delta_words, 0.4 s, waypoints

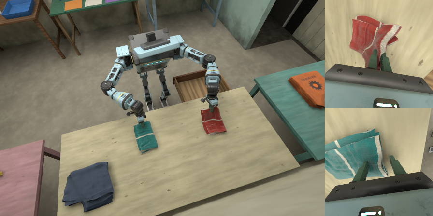R -212 1166 536, 5 98 -19, -26 20 95, 60. L 349 1094 612, 10 93 -35, -23 36 90, 11. Base. Camera 2000, -3 86 50, 100 4 0

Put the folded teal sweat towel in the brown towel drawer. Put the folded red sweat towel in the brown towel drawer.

R right 2 down 9 near 5 tipaway 1 open 10 L right 0 tipaway 0 close 4
